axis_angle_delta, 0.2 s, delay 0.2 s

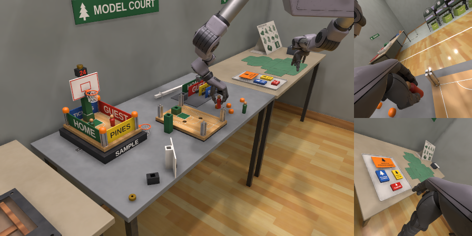R 618 -139 180, 0 0 -100, 100 0 0, 96, tips 15 -12 123, 26 105 124, 5 106 125, -16 106 122, -40 102 103. L 142 350 110, -4 -10 -99, 13 99 -11, 17, tips 15 -30 124, 22 -61 126, 5 -62 125, -12 -42 57, -28 -39 51. Base. Camera -1214 376 753, 86 13 -49, 15 -99 1

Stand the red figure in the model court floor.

right position: 0.0 0.0 0.0
left position: -2.4 7.0 0.3; rotation: -0.28 0.06 -0.96 16.4; gripper: 0.2; thumb: 0.2 -1.6 -0.5; index: -0.1 1.0 -0.3; middle: 0.0 0.8 -0.3; ring: 0.0 0.1 0.0; little: 0.0 0.0 0.0
base: 0.0 0.0 0.0
